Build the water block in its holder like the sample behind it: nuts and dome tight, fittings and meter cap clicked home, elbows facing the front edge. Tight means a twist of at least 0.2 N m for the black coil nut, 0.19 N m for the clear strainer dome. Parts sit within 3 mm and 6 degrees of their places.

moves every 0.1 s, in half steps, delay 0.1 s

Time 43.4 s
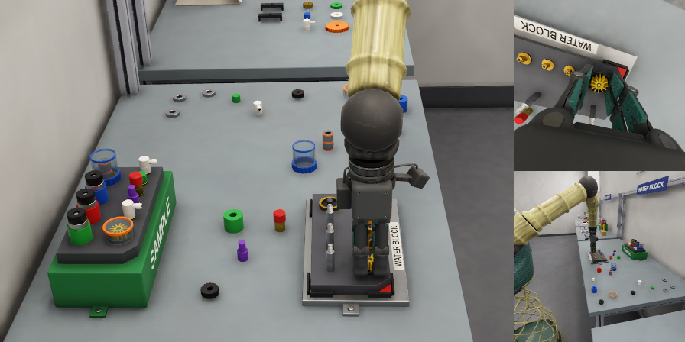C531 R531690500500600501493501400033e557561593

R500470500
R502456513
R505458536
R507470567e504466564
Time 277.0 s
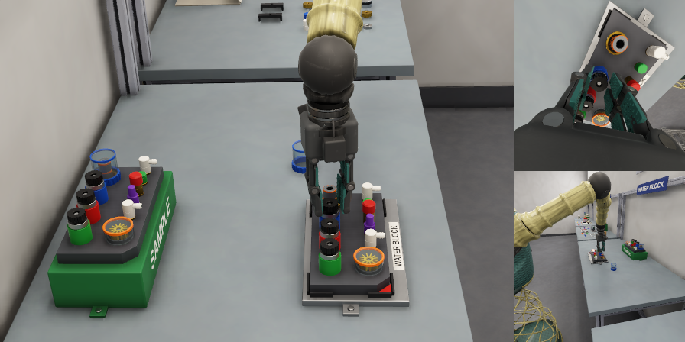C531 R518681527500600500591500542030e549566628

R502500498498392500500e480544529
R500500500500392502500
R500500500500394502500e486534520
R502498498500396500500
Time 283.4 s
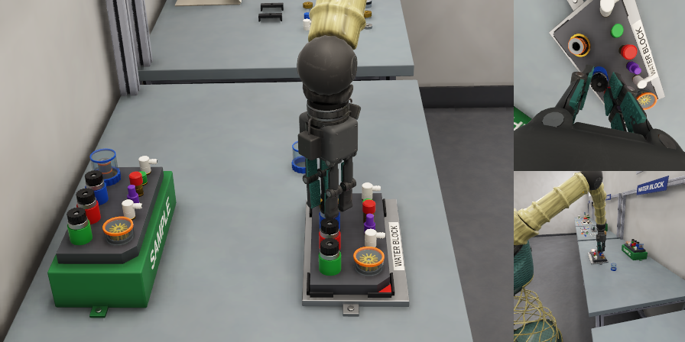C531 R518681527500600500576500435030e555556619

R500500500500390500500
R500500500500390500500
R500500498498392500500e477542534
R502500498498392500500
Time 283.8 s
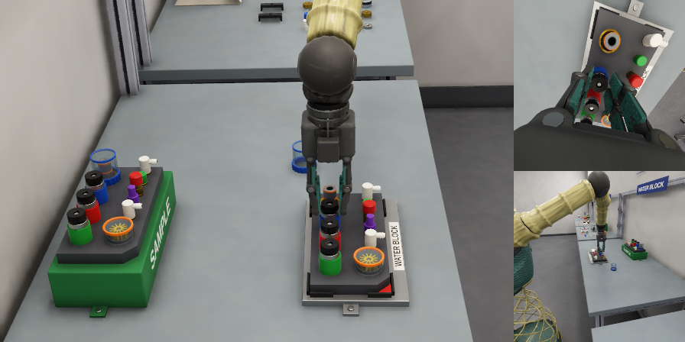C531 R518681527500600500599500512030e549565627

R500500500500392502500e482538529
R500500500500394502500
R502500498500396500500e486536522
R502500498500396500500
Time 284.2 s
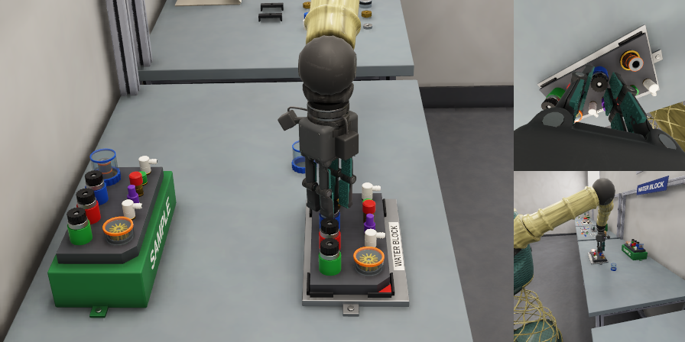C531 R518681527500600500560500580030e546573633

R500500500500396502500e488532520
R500500500498400502489
R500500500500460500500
R500500498500544498500e504490493
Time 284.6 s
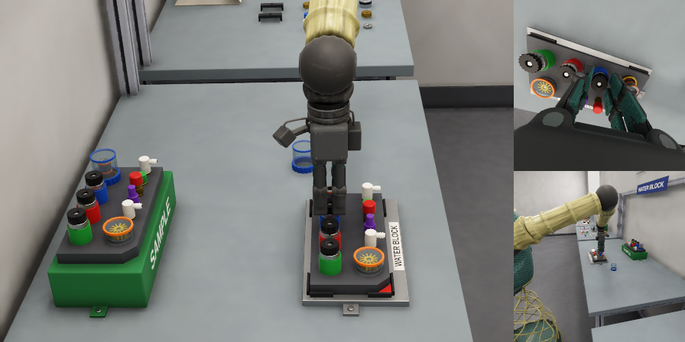C531 R518681527500600499493501600024e544578635

R502500498500592498500
R502500498500604500500e512470482
R502500500502606500493
R502500500502608498504e513468478
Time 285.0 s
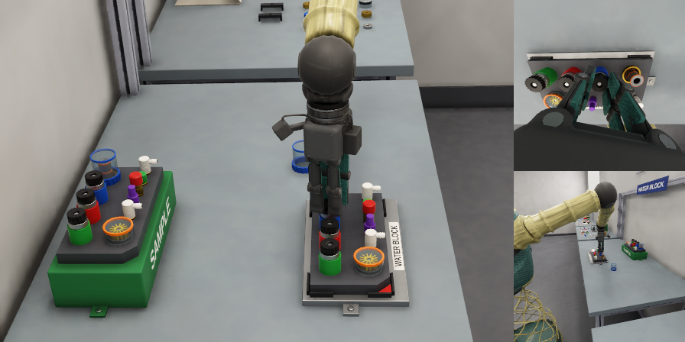C531 R518681527500600499555501583024e546572632

R500500500502606498500
R500500500500606498500e516466473
R500500500500606498500
R502500500500608498500e521462467
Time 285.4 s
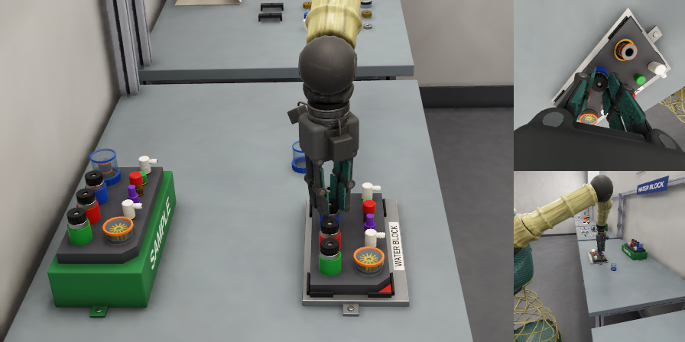C531 R518681527499600499598501518024e550564627

R502500500502610498500
R502500500503612496500e524462460
R502500500500612498500
R502500500500610498500e529460455
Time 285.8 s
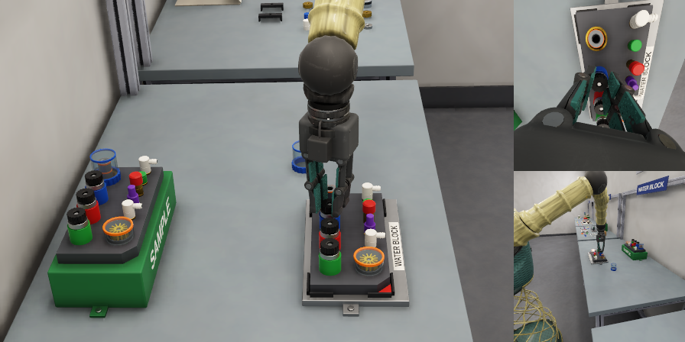C531 R518681527500600500579500439024e556555618

R500500500502610498500
R500502500502612498500e533462445
R500502500502612498500
R500502500502610498500e541464439
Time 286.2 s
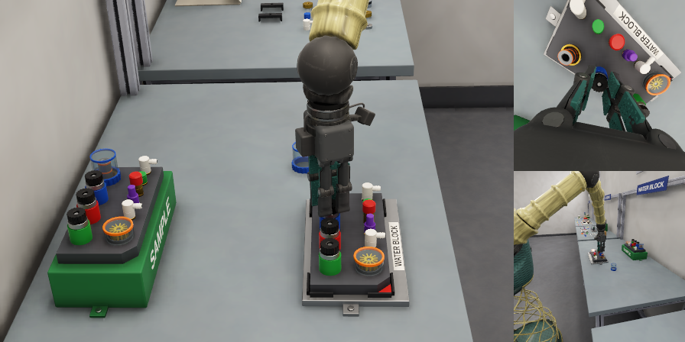C531 R518681527500600499507499400024e563546607

R500502500502610500500
R500502500502612500500e546470434
R500502502502612498500
R500502502502614498500e547478430
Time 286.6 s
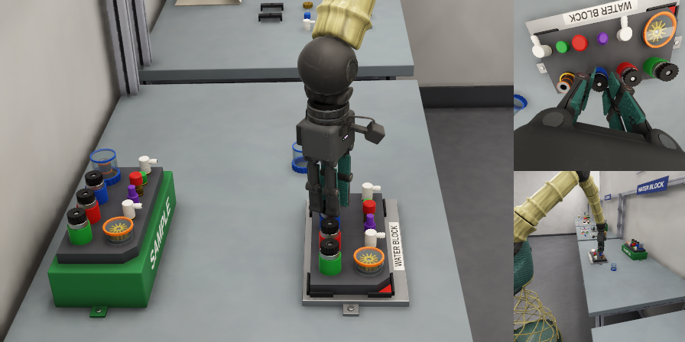C531 R518681527500600499432499427024e572540594

R500502502502616500500
R500502502502614500500e549486426
R500500502502606500500
R500500502502592498500e540496441
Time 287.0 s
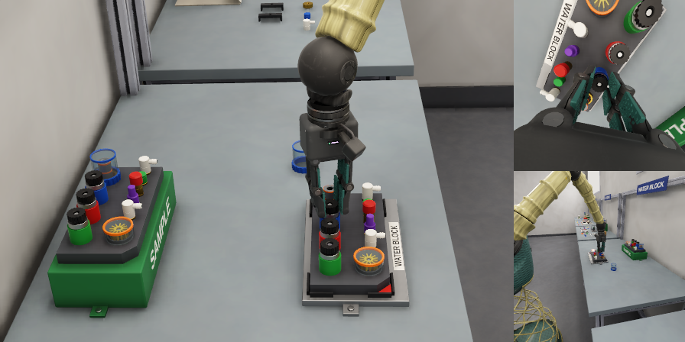C531 R518681526500600499401500510025e582537579

R500500502502576500500
R499500504502556500500
R499500504502538500500
R499500504502520500500
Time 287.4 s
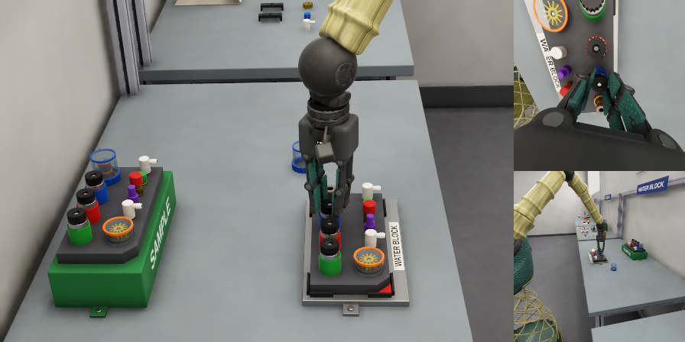C531 R518681526500600499413500549024e588537571

hold
hold
R500500500500500500500
hold
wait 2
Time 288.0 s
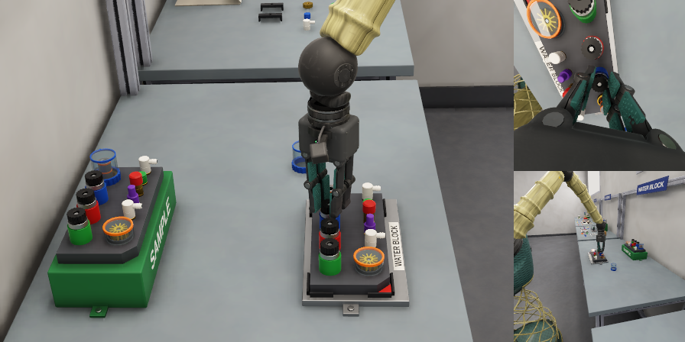C531 R518681526500600500416500554024e588537570

hold
hold
R500500500
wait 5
R500500500500500500510
R500500500500500500507
hold
R500482500
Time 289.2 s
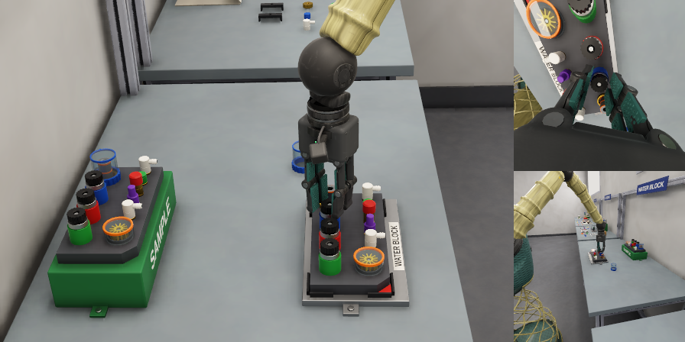C531 R518681526500600500416500554031e588537570

R500460502
R500450512500486500500
R497450526500464500500
R493464544500438500500e483472576
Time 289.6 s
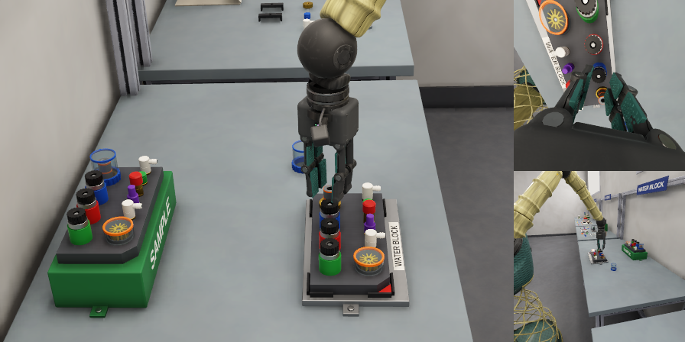C531 R518672529500600500410500543031e591531576

R495478558500418500500e466478597
R493490564500408500500e458488608
R495498566500404500500e456496609
R493502564500404500500e458504608
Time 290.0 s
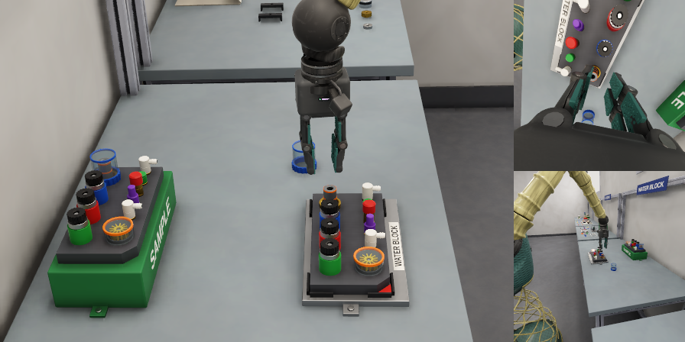C531 R516669543500600500403500477031e582528599

R493504564500406500533e460510608
R495508566500406500500e460518608
R495510566500406500500e462522609
R493512564500404500500e464528607
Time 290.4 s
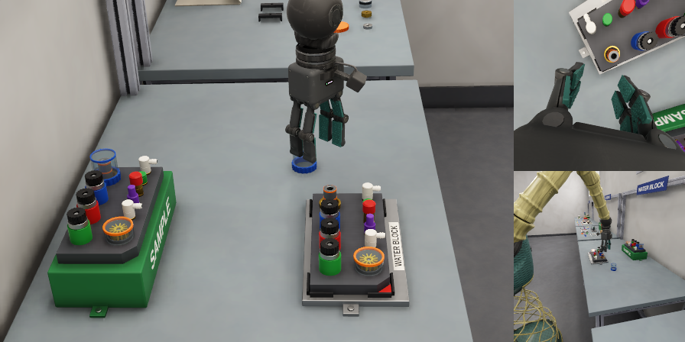C531 R515670557500600500442500419064e574531623

R493514564500404500500e469534606
R493516564500406500500e473538607
R495518564500406500500e477542606
R495520564500406502500e480546602
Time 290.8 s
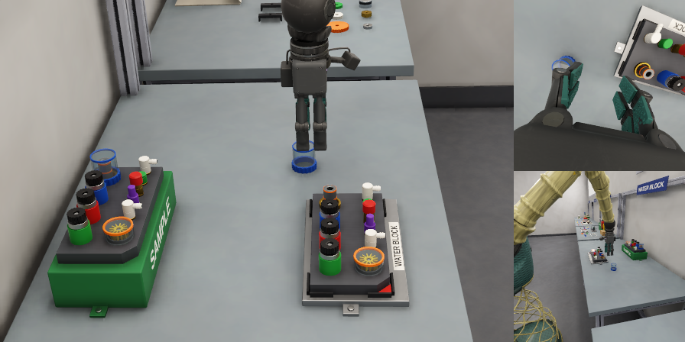C531 R513674572500600500511500401064e568540646

R493522564500406502500e482550598
R494524560500410500500e486550589
R495528556500416500500e489550577
R496526542500436500500e493540558
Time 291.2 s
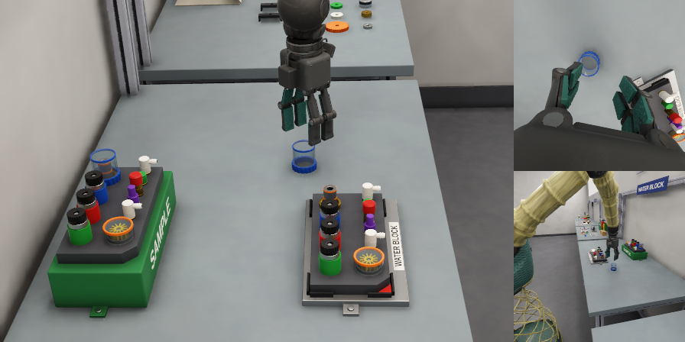C531 R511680585500600499571499430064e564551666

R499524526502460500500e493528533
R500520512502480502500e493516513
R500514502e496506501
R502508500500500500500e496502497
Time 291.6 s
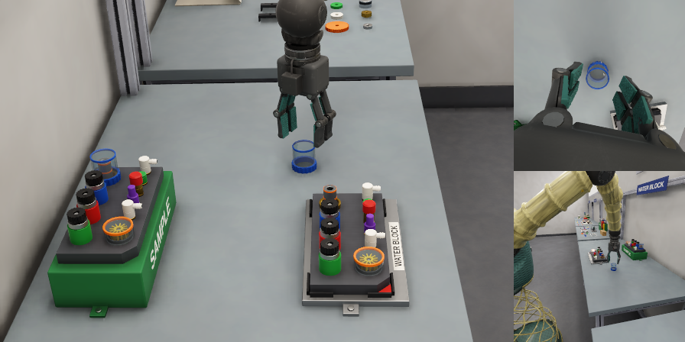C531 R511684589500600500583500445064e563555671

hold
hold
R500500498
hold
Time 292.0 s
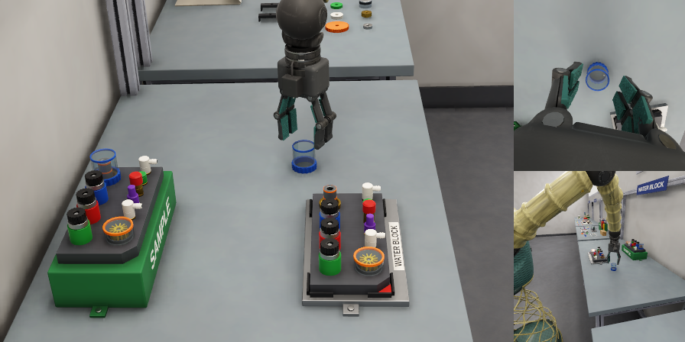C531 R511685589500600500583500444064e563555671

hold
hold
R498510500500500500493
R496522499
R496530499
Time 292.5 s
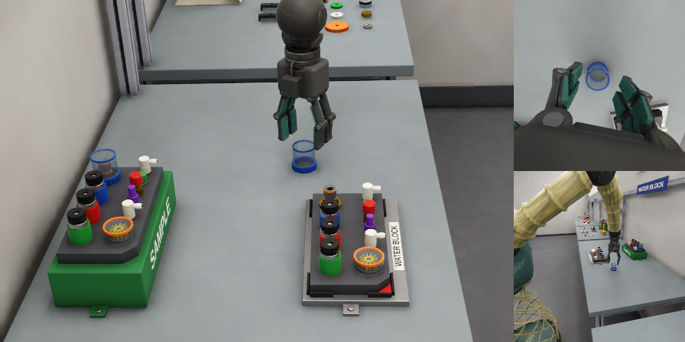C531 R511686589500600500583500444057e562556670

R498528500
R500518500
R500508498500500500480
R500502498500498500500
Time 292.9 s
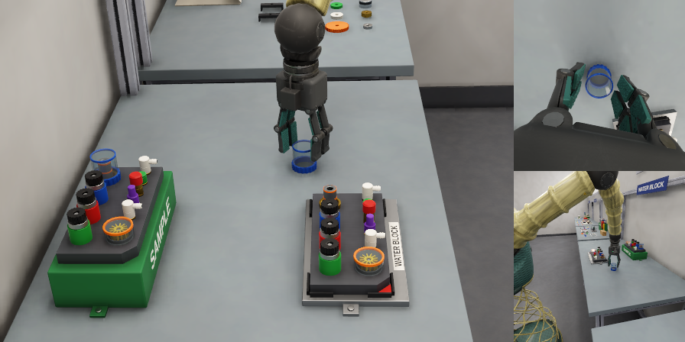C531 R510692589500600500583500444054e560558668

hold
R500500500500498500500
hold
R500500500500500500495
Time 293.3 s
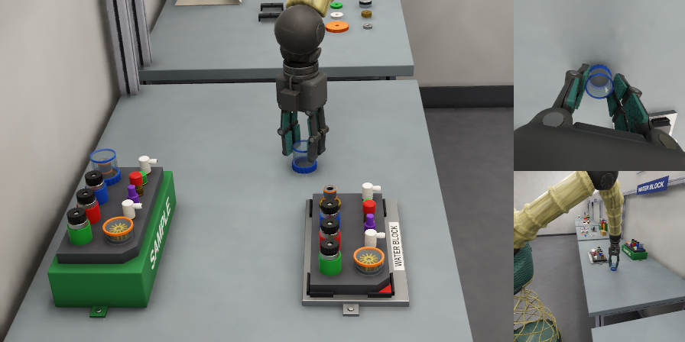C531 R510692589500600500584500446041e560558668

hold
R502498498500498500500
R504480493500490500500
R504462480500476502500e509494508
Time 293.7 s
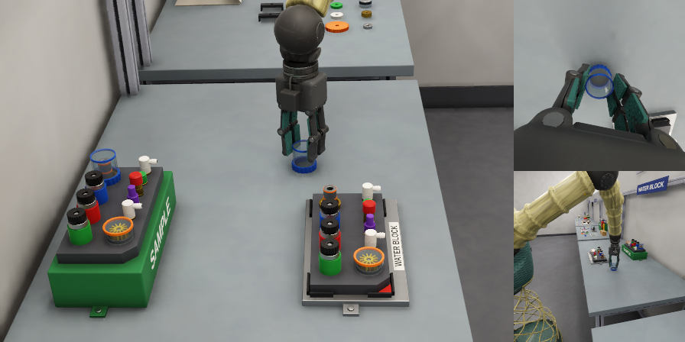C531 R510691589500600500585500447041e560558668

R508452461500452502500e503498505
R511452445500430500500e495504495
R509456434500418500500e489508486
R512462431500414500500e485514483
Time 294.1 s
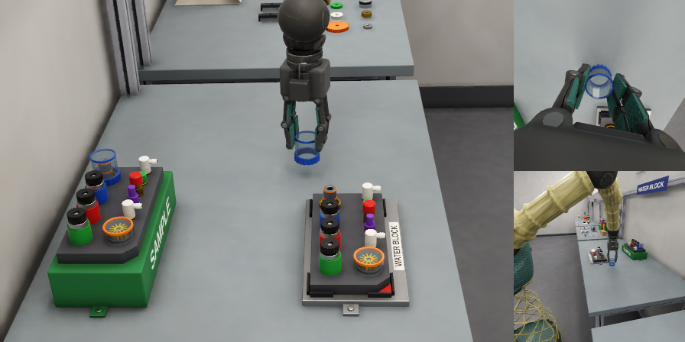C531 R512681580500600500599500485041e560558667

R514466431500412500500e484514478
R513470433500412500500e484514476
R512472431498414502500e483516474
R512476431498414502500e481518472
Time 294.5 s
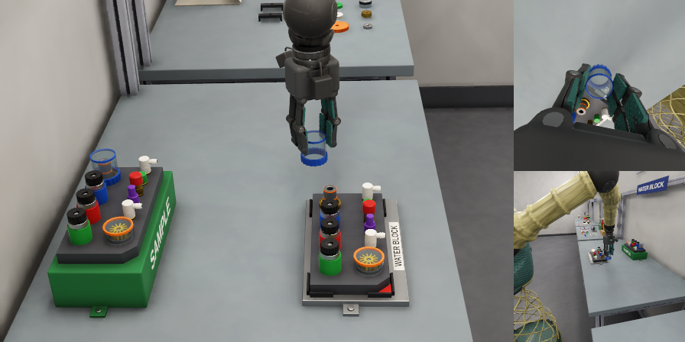C531 R515674565500600501587500550041e556561662

R513480433500414500500e482518468
R513484433500414500500e481520464
R511488437498420500500e482518466
R511494447498430500500e484518468
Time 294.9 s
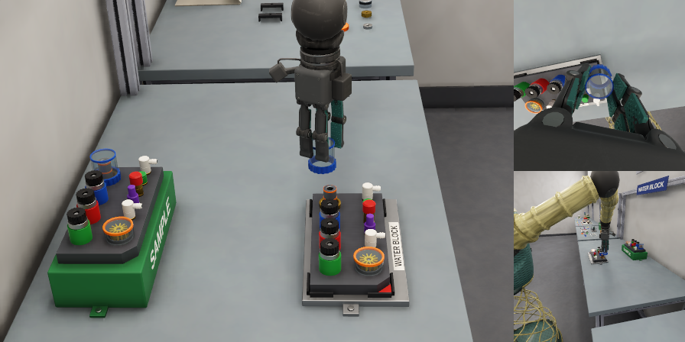C531 R517670550500600500539500592041e552565654

R507504463500450502500e486518477
R505514476500470502500e489516484
R502522488498486500500
R502528498
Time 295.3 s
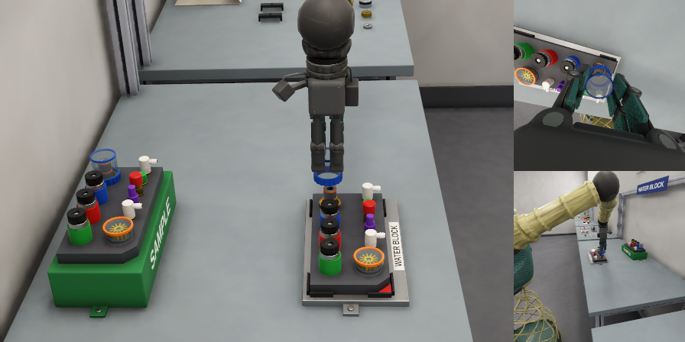C531 R519671543500600500507500600041e550568650

R502530500
R500526500
R500518498
R500510498
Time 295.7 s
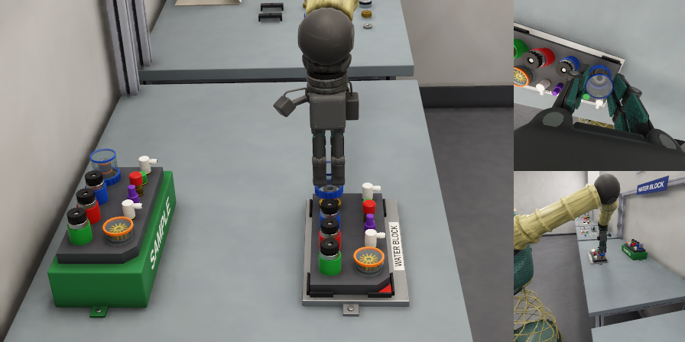C531 R519678543500600500507500600041e548571648

R502506500
hold
hold
R500500500
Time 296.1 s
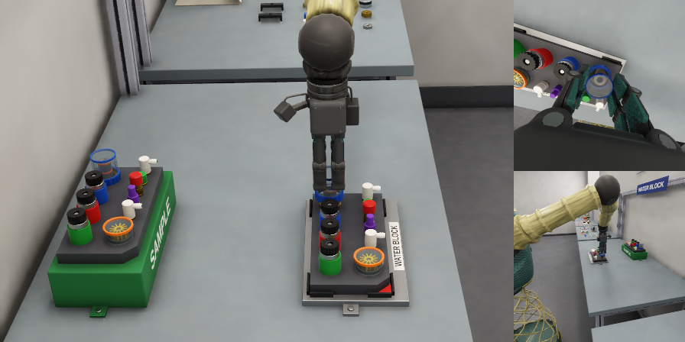C531 R519679543500600500507500600041e548571648

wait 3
R502502500
R504506501500502500500
R504510501500514500500
R502512500500534500500
R500512500500562500500e503488486
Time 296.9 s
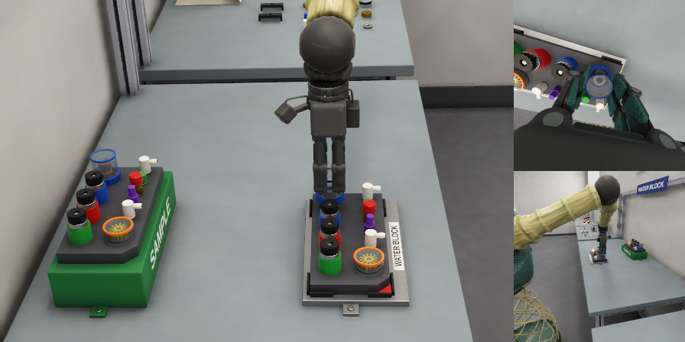C531 R519681543500600500515500599041e548570647

R500508498500588500500e506482481
R500506500502600498500e509472475
R500504500500604498500
R502506500500606500500e514464468
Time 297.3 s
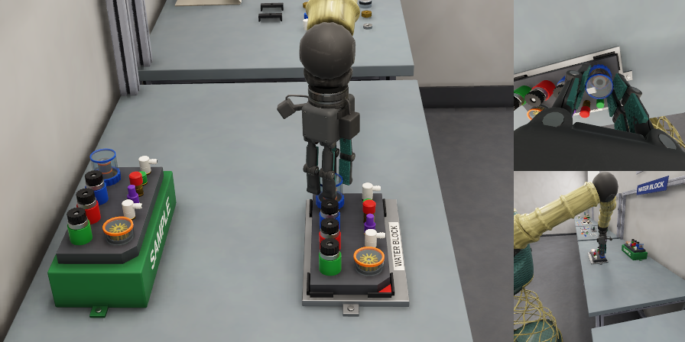C531 R519682543500600500572500569041e550564643

R502506500502608498500
R502506500502610498500e520462461
R502506500502610498500
R502506500502612498500e523458454
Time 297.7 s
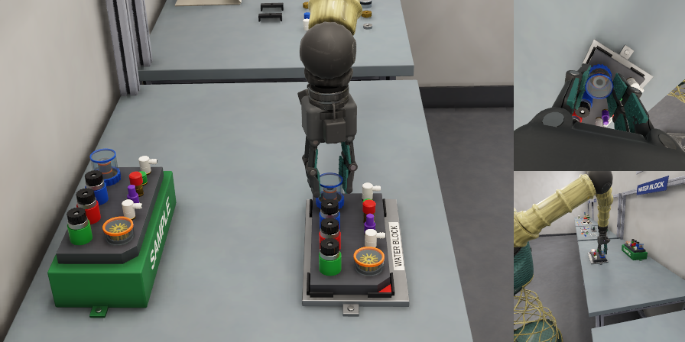C531 R519682543499600499600501494041e555555635

R502506500503614496500
R502506500503614496500
R502506500503616496500e531460439
R502506502500616498500
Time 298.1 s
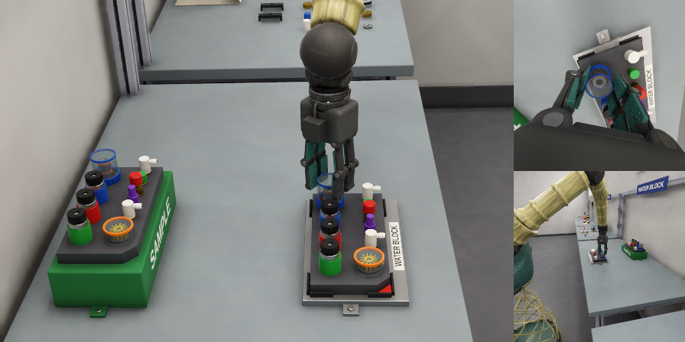C531 R519682543499600500561500421041e561546623

R502506502500616498500
R502506502500616498500e536468430
R502506502502616498500
R500506502502614498500e539476426
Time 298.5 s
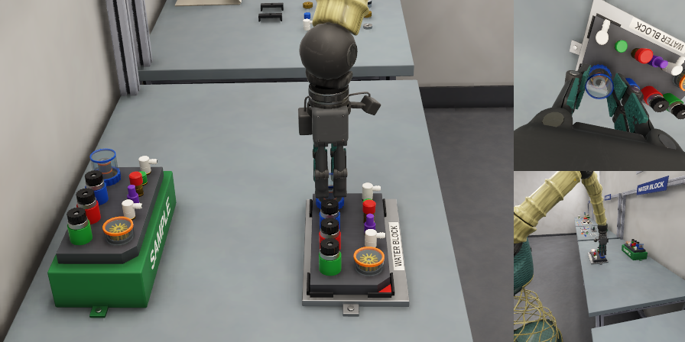C531 R519682543500600500478499402041e570538608

R500506502502614498500
R500506502502616498500
R500506502502616498500e543486417
R500506502504616499500
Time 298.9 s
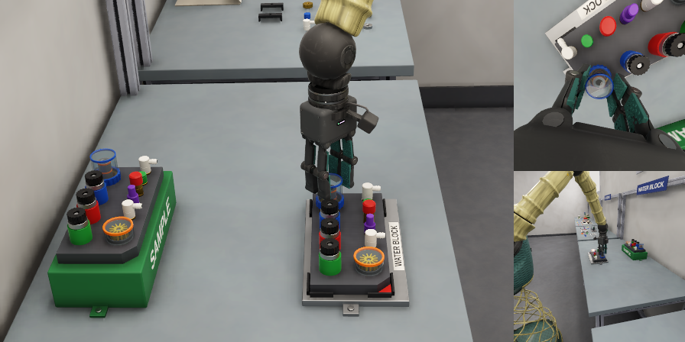C531 R519682543500600499407499464041e579533593

R499506504504616499500e543498417
R499506504504616499500
R499506504502616498500
R499506504502616498500e543512419
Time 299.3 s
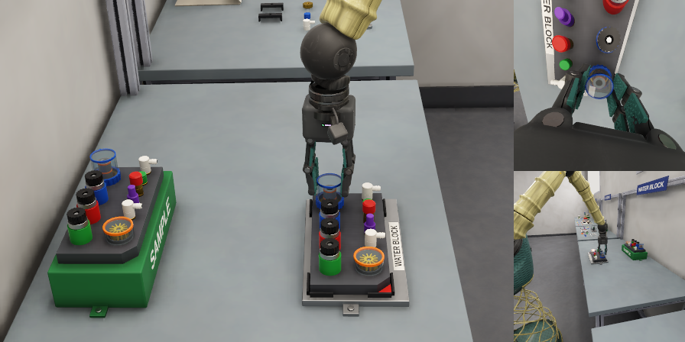C531 R519683543499600499408500539041e589533576

R499506504502614498500
R499506506502584498500
R499506506502538498500
R499506506502510498500
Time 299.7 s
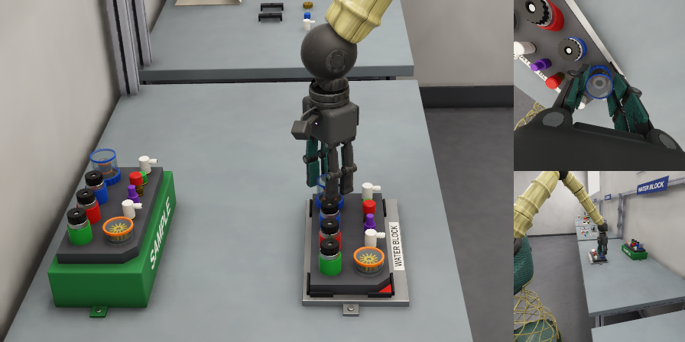C531 R519683542499600499455501589041e595535564

hold
R499506506502498498510
R499504504502470498507
R499500504502426498500e470490549
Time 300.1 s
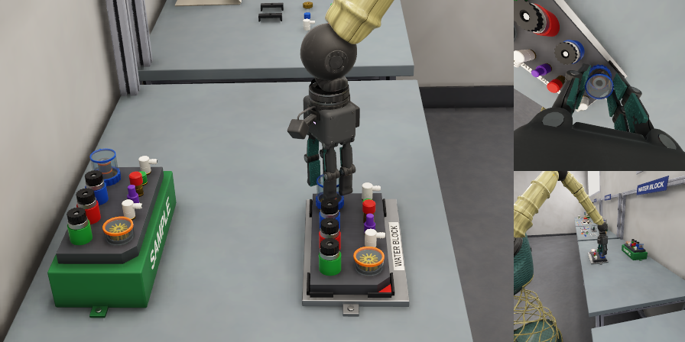C531 R519683543500600500453500588047e595535565

R500496500500398500500
R502496500500390500500
R504498501500388500500
R502500498498388500500e454498577
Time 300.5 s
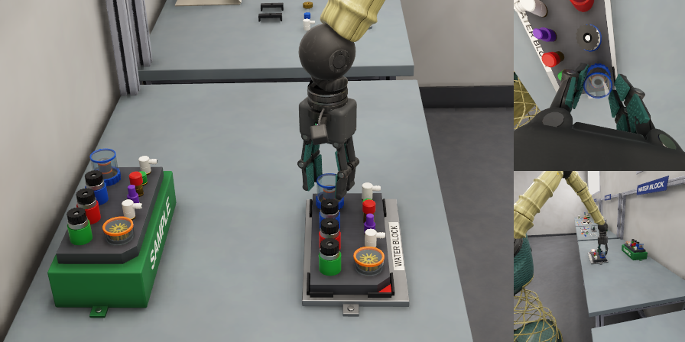C531 R519682543500600501406500533048e587533580

R500500498498390500500
R500500498500392500500e457508575
R500500498500392500500
R500498498500390500500
